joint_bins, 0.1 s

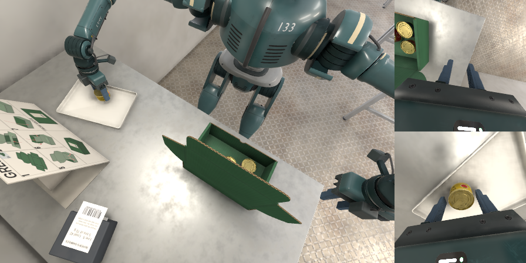R joints 66 86 -80 99 -96 71 -152, 395 -493 28, 9 -2 -100, 23 97 0, 70. L joints 96 72 -85 105 94 -100 29, 423 374 181, 1 0 -100, 8 100 0, 34. Torso joints 346. Base. Camera 646 51 670, -41 -15 -90, -47 88 6

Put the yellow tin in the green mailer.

128 128 128 128 128 128 128 97 128 128 128 128 128 128 128 79 128 128 128 128
